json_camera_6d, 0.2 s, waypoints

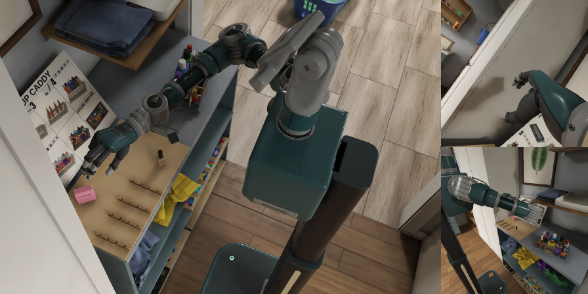R -310 63 1167, -54 82 21, -40 -3 -91, 67, tips 15 6 124, 24 88 125, 7 88 126, -10 40 66, -22 39 60. Base. Camera 1321, 6 -54 -84
{"arm": {"position": [-0.310, 0.063, 1.167], "rotation": [0.740, 0.578, -0.344, -0.404, -0.027, -0.914], "gripper": 0.067, "thumb": [0.015, 0.006, 0.124], "index": [0.024, 0.088, 0.125], "middle": [0.007, 0.088, 0.126], "ring": [-0.010, 0.040, 0.066], "little": [-0.022, 0.039, 0.060]}, "base": [0.000, 0.000, 0.000]}

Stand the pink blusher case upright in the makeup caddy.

{"arm": {"position": [-0.345, 0.055, 1.181], "rotation": [0.588, 0.656, -0.473, -0.547, -0.108, -0.830], "gripper": 0.068, "thumb": [0.015, 0.006, 0.124], "index": [0.024, 0.088, 0.125], "middle": [0.007, 0.088, 0.126], "ring": [-0.010, 0.040, 0.066], "little": [-0.021, 0.039, 0.060]}, "base": [0.000, 0.000, 0.000]}
